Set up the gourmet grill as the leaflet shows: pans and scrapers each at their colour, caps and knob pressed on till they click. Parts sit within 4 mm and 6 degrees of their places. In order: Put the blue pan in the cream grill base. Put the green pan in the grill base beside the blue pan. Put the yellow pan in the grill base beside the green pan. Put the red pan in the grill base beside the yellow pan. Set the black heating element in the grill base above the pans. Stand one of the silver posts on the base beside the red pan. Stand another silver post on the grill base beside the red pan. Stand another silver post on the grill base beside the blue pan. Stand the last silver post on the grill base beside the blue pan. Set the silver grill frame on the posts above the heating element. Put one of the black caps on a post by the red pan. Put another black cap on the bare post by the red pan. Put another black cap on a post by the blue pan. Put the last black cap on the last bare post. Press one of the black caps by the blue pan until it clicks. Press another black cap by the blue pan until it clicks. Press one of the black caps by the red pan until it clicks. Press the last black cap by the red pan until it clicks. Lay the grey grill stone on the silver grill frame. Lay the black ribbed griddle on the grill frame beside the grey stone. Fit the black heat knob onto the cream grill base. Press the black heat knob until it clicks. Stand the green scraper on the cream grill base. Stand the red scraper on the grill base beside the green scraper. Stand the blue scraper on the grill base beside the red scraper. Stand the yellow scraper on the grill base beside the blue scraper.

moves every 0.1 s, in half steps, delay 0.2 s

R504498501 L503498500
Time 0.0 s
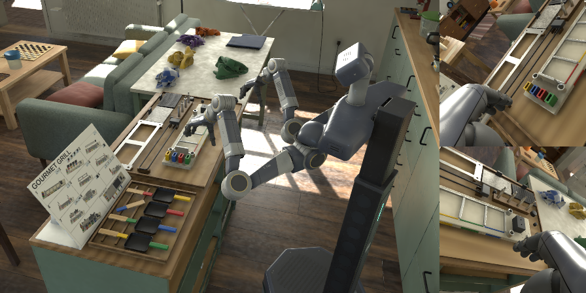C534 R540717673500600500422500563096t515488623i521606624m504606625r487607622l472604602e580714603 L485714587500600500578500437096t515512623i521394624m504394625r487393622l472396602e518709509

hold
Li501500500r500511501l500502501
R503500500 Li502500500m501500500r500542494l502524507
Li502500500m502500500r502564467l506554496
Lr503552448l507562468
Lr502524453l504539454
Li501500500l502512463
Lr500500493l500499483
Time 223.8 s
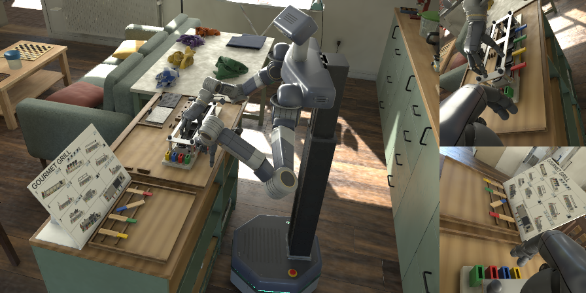C534 R472738631491598484431483429092t515493624i522601626m506599626r490540567l479539560e526732717 L494720562501600500520500402066t515494625i524412626m506413625r490460566l479461559e556709513

R502492501t500508501i501496500m500494500
R502468504t500511501i500488501m500488500
R501450516500504497500t500513501i500487501
R499452546499516494500t500511500i500489500m500489500
R495466575500526490500t500511500i500490500m500489500
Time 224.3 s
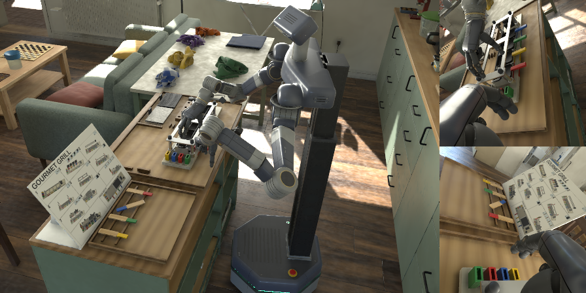C534 R472734631491598484431483430084t515498625i523595626m506597626r490540567l479539560e523729717 L494720562501600500520500402066t515494625i524412626m506413625r490460566l479461559e556709513

R493486596501530488500t500512500i500490500m500488500e523496536
R491502605501534486500t500512500i500490500m500488500e534504539
R493510606501534486500t500510500i500489500m500488500e537508534
R491510605501534486500t500509500i500490500m500489500e535506530
R491510605501534486500t500502499i500498499m500497499r500500499l500500499e532504528
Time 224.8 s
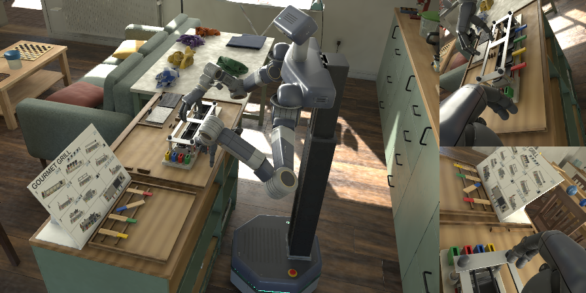C534 R470729651497599485415490448054t515513625i523581626m506582626r490540567l479539560e528728725 L494720562501600500520500402066t515494625i524412626m506413625r490460566l479461559e556709513

R491510605502534487500t500498500i500498500m500498500l500500499e530502527
R491508605502534487500t500499500i500498500m500499500e527498524
R491508605501534486500t500505499i500495499m500496499r500500499e524496522
R491510605501534486500t500504500i500498500m500498500r500500501l500500501e521494522
R492510603502534487500t500504500i500498500m500498500r501500500l501500500e519492521
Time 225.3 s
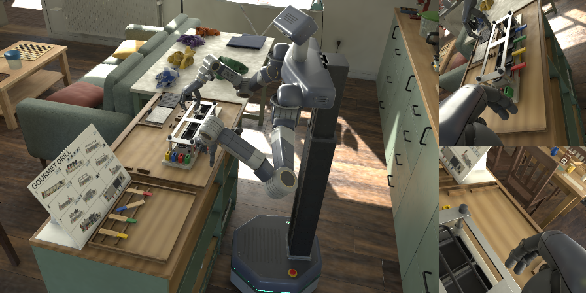C534 R467732683506599485402503481039t515518624i523572626m506573626r490540566l478539559e538729733 L494720562501600500520500402066t515494625i524412626m506413625r490460566l479461559e556709513

R492510603502536487500t500499500i500501500m500501500r500500501l501500501e515488521
R491508605501536486500t499500500i500501500
R493508606501534486500
R491510605502534487500
R492510603502534487500
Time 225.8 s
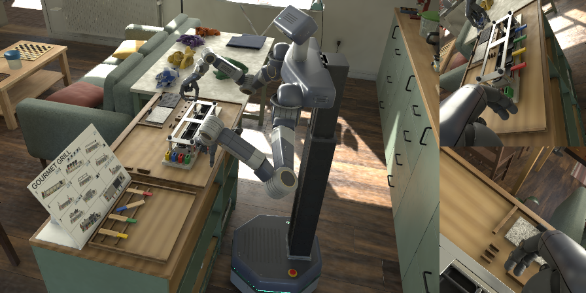C534 R464735712515597481403517515034t515522624i524571625m506572625r490540566l479539560e542726739 L494720562501600500520500402066t515494625i524412626m506413625r490460566l479461559e556709513

R494508604499534487500e499472522
R491508605501534488500e496468522
R491510605502534487500e490468517
R492510603502534487500t501500500e484464515
R492508603502534487500
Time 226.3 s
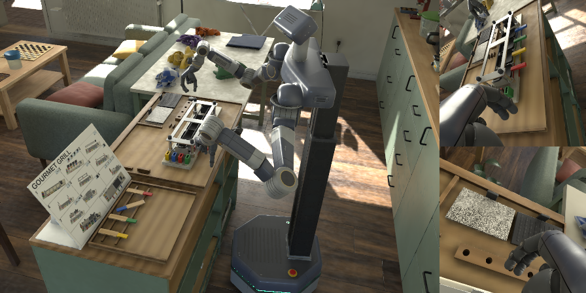C534 R462737741520595476416529545034t514522624i524571625m506572625r490540567l479539560e541719744 L494720562501600500520500402066t515494625i524412626m506413625r490460566l479461559e556709513

R492510603502534487500
R494518597501532488500
R495538583500528490500
R496552564501522491500
R497554535504512495500
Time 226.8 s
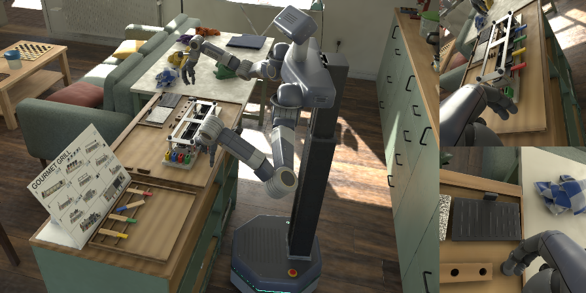C534 R460742769524592468439539569035t515522624i524571625m506572625r490540567l479539560e535708746 L494720562501600500520500402066t515494625i524412626m506413625r490460566l479461559e556709513

R499544512
R502524501502500501500
hold
hold
hold
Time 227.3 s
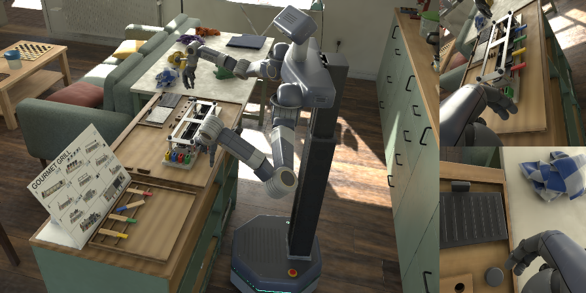C534 R459753775524591467446541573035t515522624i524571625m506572625r490540567l479539560e533709745 L494720562501600500520500402066t515494625i524412626m506413625r490460566l479461559e556709513

hold
hold
R502498497
R504498495
hold
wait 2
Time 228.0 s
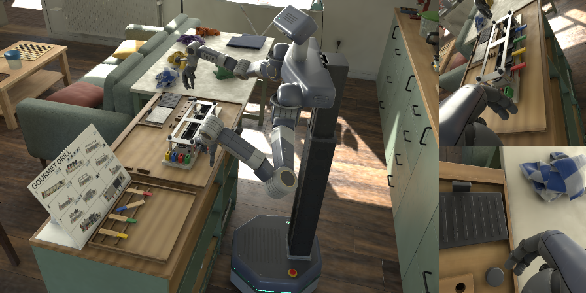C534 R459752775524591467446540574035t515522624i524571625m506572625r490540567l479539560e533709745 L494720562501600500520500402066t515494625i524412626m506413625r490460566l479461559e556709513

B499497504
B496491514
B493482526
B490473538
B488466549
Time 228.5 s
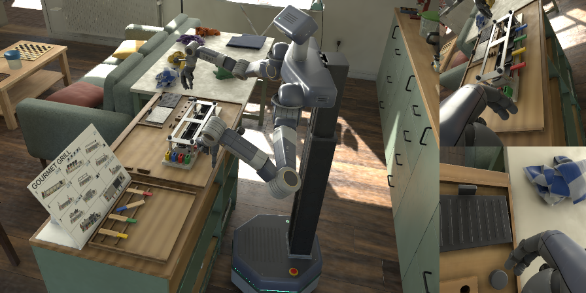C534 R455752772525592469443540571035t515522624i524571625m506572625r490540567l479539560e531710746 L498720561501600500524500403066t515494625i524412626m506413625r490460566l479461559e563709516

B486460558
B484454565
B483450570
B483449574
B483448575
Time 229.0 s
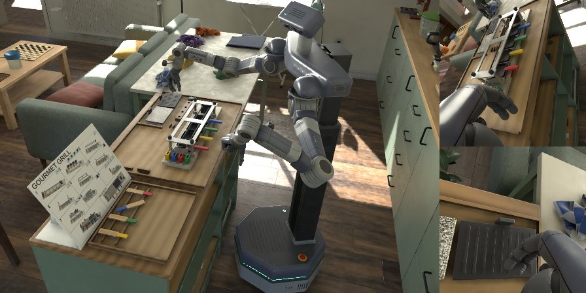C534 R435752762532591475428540556035t515522624i524571625m506572625r490540567l479539560e515709753 L525720566500600500546500411066t515494625i524412626m506413625r490460566l479461559e599709536

B483448574
B483451571
B485455566
B486459559
B488465550
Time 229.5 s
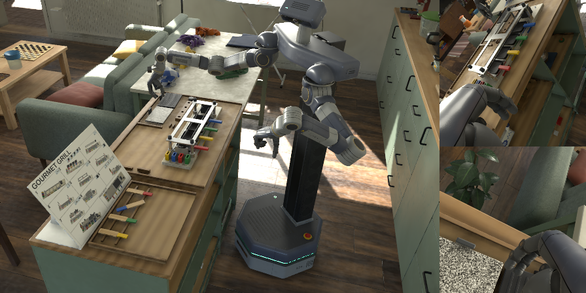C534 R414753743538591485415541534035t515522624i524571625m506572625r490540567l479539560e493709756 L555720580500600500568500427066t515494625i524412626m506413625r490460566l479461559e634709570

B490473540
B493481529
B496489516
hold
hold
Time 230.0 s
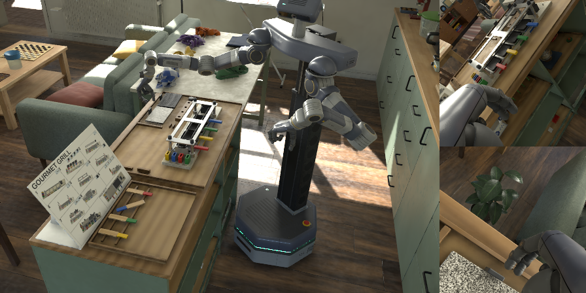C534 R406753731539591490411541522035t515522624i524571625m506572625r490540567l479539560e483709755 L568720589500600500578500437066t515494625i524412626m506413625r490460566l479461559e647709590

hold
hold
hold
hold
hold
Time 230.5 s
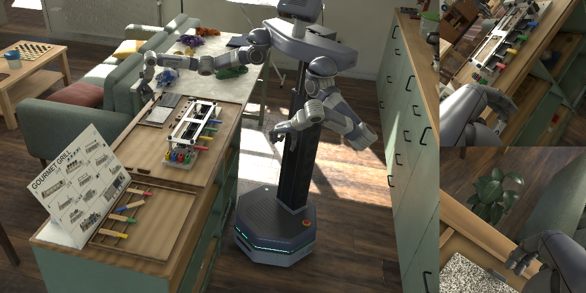C534 R406752731539591490411540522035t515522624i524571625m506572625r490540567l479539560e483709755 L568720588500600500578500437066t515494625i524412626m506413625r490460566l479461559e647709590

hold
hold
R500516500t500504500i500495500m500496500
R500536500
R500546500t500504500i500495500m500496500
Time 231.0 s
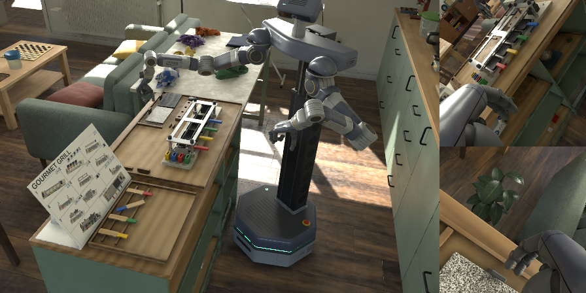C534 R406754731539591490411540522033t515523624i524571625m506571625r490540567l479539560e483710755 L568720589500600500578500437066t515494625i524412626m506413625r490460566l479461559e647709590

R500546500t500504500i500497500m500496500
R500540500t500501500i500499500m500499500r500500499l500500499
R502530501t500506499i500497499m500498499r500500498l500500498
R502514501t499500500i500499500m501500500r500500499l500500499
R503504502t500504499i500497499m500498499r500500499
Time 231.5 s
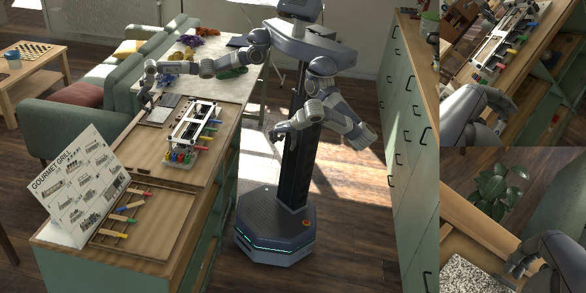C534 R406765731539591490411541522023t516528624i524565625m506566625r490540566l479539559e484714753 L568720589500600500578500437066t515494625i524412626m506413625r490460566l479461559e647709590

Rt500499500i500501500m500501500r500500501l500500501
Rt500504499i500499500m500499500r500500499l501500500
Rt500500501i500501501m500501501r500500501l500500501
Ri500499501m500499501
Rt500502501i500496500m500496501
Rt500504500i500494500
Rt500505500i500494500m500495500
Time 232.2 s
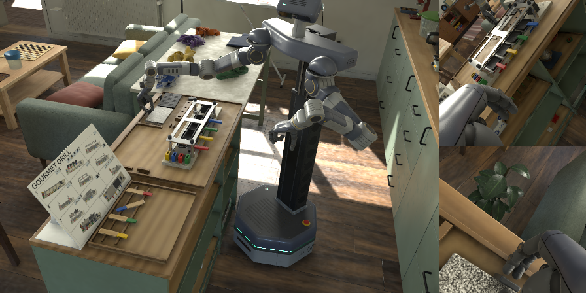C534 R406766731539591490411540522018t515531624i524563626m506565625r490540566l478539560e484714753 L568720589500600500578500437066t515494625i524412626m506413625r490460566l479461559e647709590

Rt500504500i500495500m500494500
Rt500504500i500499500m500494500
Rt500499500m500494500
Rt500504499i499496499m500498499
Rt501514495i498491497m500494496r500500498l501500498
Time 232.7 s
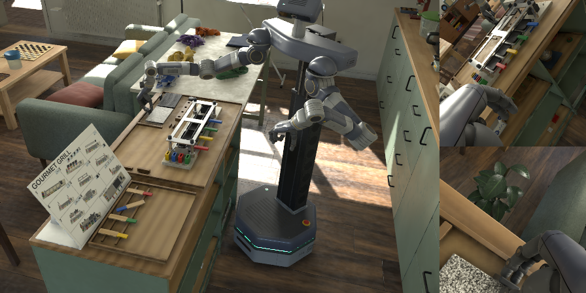C534 R406766731539591490411540522009t515534625i524558626m506557626r490540566l478539560e484714753 L568720589500600500578500437066t515494625i524412626m506413625r490460566l479461559e647709590

Rt502524490i498487495m499490494r500500497
Rt503526489i498487495m499489494l501500497
Rr500500497l501500497
Rr500500497
Rr500500497l501500498
Rr500500497l500500498
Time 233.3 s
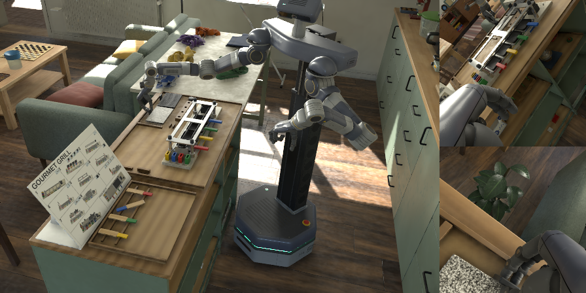C534 R406766731539592490411540522005t515536624i524555625m506556625r490540562l479539556e485714753 L568720589500600500578500437066t515494625i524412626m506413625r490460566l479461559e647709590

hold
Rr500501497l500500498
hold
R502484501
R502462501r500501498l500501499
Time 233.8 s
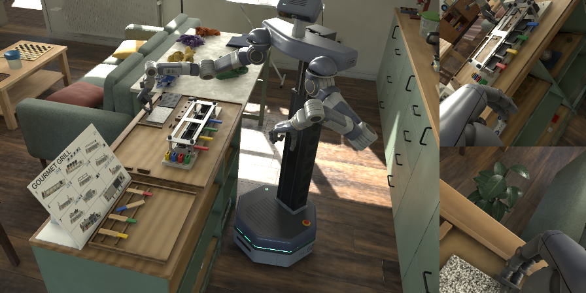C534 R406766731539592490411540522005t515536624i524555625m506557625r490540559l479539554e485714753 L568720589500600500578500437066t515494625i524412626m506413625r490460566l479461559e647709590

R502436497
R507418493500500497500
R514406481r499501499l500501499
R525412462e488472496
R541434440e493488493
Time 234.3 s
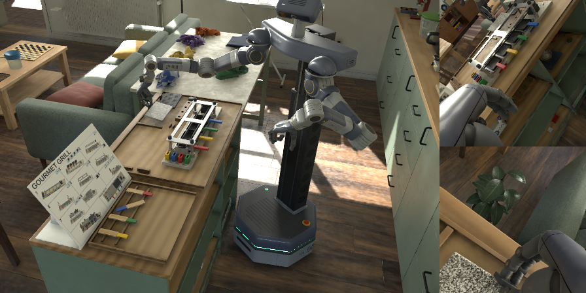C534 R406755730539592490411540523007t515535625i524556625m506558625r490541557l478540552e483711754 L568720589501600500578500437066t515494625i524412626m506413625r490460566l479461559e647709590

R551456426e496500485
R555466417501500498500
R555470414
R556472415501500498500
R555472417
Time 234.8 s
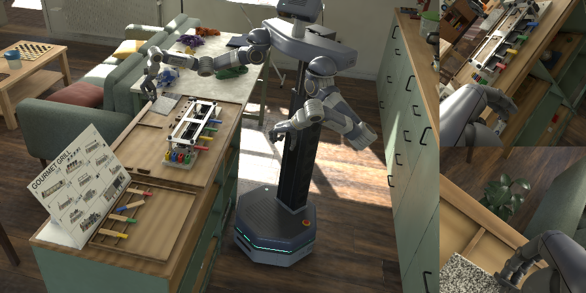C534 R418739711538592491411539523007t515535625i524555625m506558625r490542556l478541551e482711750 L568720589501600500578500437066t515494625i524412626m506413625r490460566l479461559e647709590

R555472417500500500500e492496460
R555470417e492492457
R555470417e492490450
R554470415501500498500e492486443
R554472415e494484439
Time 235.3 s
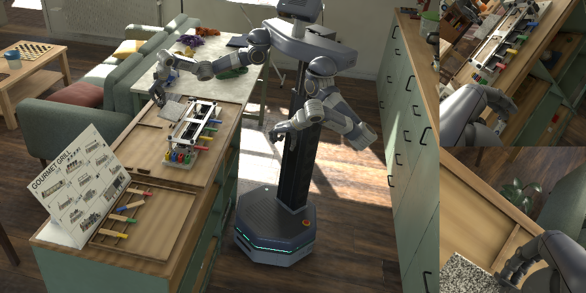C534 R431733690537593492410537523007t515535625i524555625m506558625r490542556l478541551e481712742 L568720589500600500578500437066t515494625i524412626m506413625r490460566l479461559e647709590

R555472417500500500500e493476445
R553480423500500500500e490468459
R546498432e492468467
R532518452e495476484
R515532479e498494499
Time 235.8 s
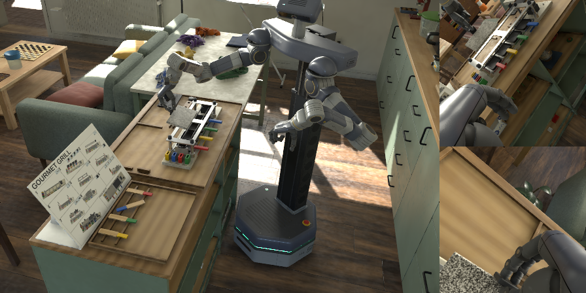C534 R447728664535593493410536524007t515535625i524555625m506557625r490542556l478541551e479705726 L568720588500600500578500437066t515494625i524412626m506413625r490460566l479461559e647709590

R504530498e502506504
hold
R499498504
hold
hold
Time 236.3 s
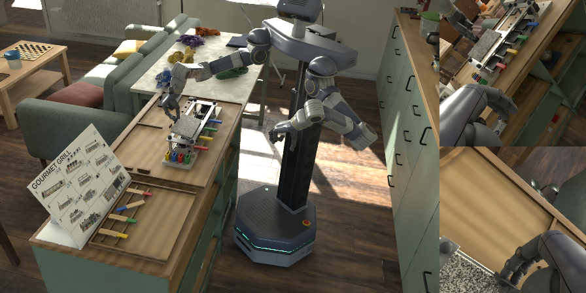C534 R450734659535593493410536524007t515535625i524555625m506557625r490542556l478541551e479705726 L568720589500600500578500437066t515494625i524412626m506413625r490460566l479461559e648709590

Rt504527488m499489495r500501500l500501500
hold
R501494506
R501494506500500497500
hold
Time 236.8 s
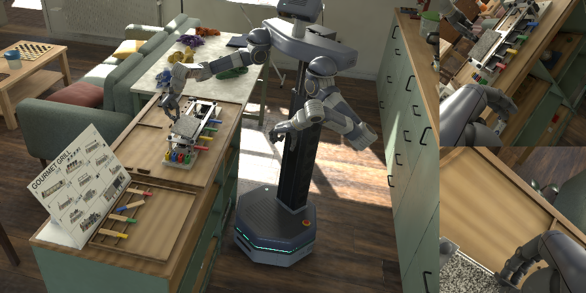C534 R450734659535593493410536524007t516535625i524556625m506557625r490543556l478542551e479705726 L568720588500600501578500437066t515494625i524412626m506413625r490460566l479461559e648709590

hold
R500500503499500492500
R498504503498500486500
R496508502496502485500
R498508503495502484500
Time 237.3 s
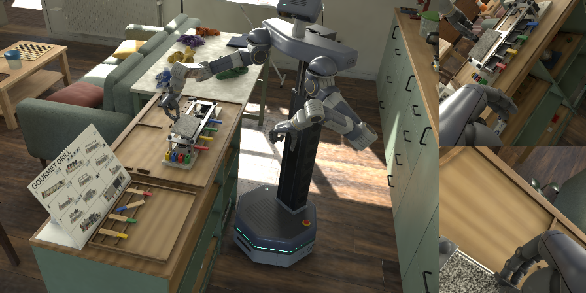C534 R450735659539592493411539524007t516535625i524555625m506557625r490543556l478542551e479705726 L568720588500600500578500437066t515494625i524412626m506413625r490460566l479461559e648709590

R499510504497502488500
R499512504499500492500
R502510501499500494500
R503506500
R506502499
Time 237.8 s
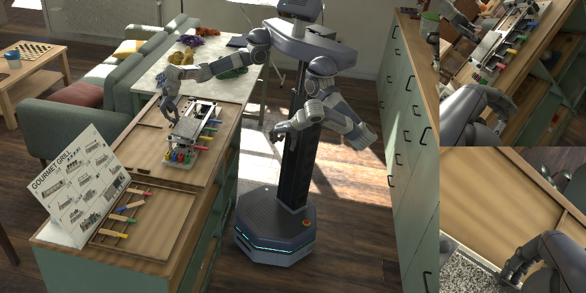C534 R450739660547588491416548524007t516534625i524556625m506558625r490543556l478542551e480707726 L568720588500600500578500437066t515494625i524412626m506413625r490460566l479461559e648709590

R507498497
R503498500498500496500
R500502503495500494500
R498504506495500494500t503528488m500490496
R498502506496500492500
